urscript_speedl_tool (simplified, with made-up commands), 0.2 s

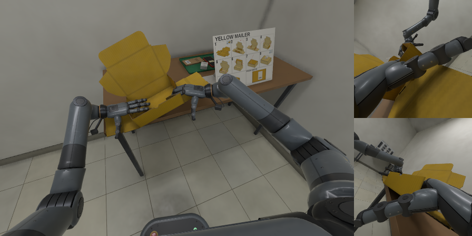R 12 445 489, -57 82 10, -80 -58 14, 90, tips 91 -26 87, 27 80 125, 6 81 125, -16 80 121. L -214 520 463, 47 82 33, -83 53 -15, 96, tips 123 0 32, 34 -147 91, 6 -153 101, -22 -146 95. Base. Head -7 49. Camera 1259, 0 75 66, 100 0 0

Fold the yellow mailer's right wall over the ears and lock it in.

right: speedl(in_tool([0.006, -0.051, 0.032, 0.16, -0.01, 0.03]), a=5)
right: rq_move(27)
right: set_thumb([0.011, 0.003, -0.009])
right: set_index([0.000, 0.000, 0.000])
right: set_middle([0.000, 0.000, 0.000])
right: set_ring([0.001, 0.005, 0.003])
left: speedl(in_tool([-0.004, -0.032, 0.007, 0.01, 0.03, -0.04]), a=5)
left: rq_move(0)
left: set_thumb([0.000, 0.000, 0.000])
left: set_index([-0.002, 0.011, 0.015])
left: set_middle([0.000, 0.005, 0.005])
left: set_ring([0.000, 0.000, 0.000])
set_base([0.000, 0.000, 0.00])
set_head([0.00, 0.00])
